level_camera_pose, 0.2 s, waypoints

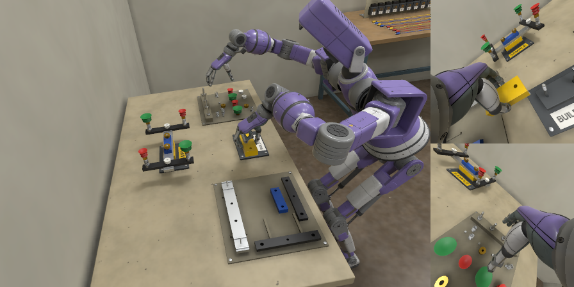R -33 674 1411, 0 100 0, -95 0 -31, 96, tips 15 -12 123, 21 106 124, 4 106 125, -13 107 122. L 62 712 934, 0 100 0, 99 0 15, 42, tips 15 -19 124, 24 -76 125, 6 -76 125, -10 -43 56. Base. Camera 825, -6 60 80, 100 9 0
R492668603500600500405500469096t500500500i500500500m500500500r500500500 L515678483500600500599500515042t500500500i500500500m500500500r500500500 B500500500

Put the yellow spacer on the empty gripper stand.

L516674496500600500599500513027t503470492i499515497m499515496
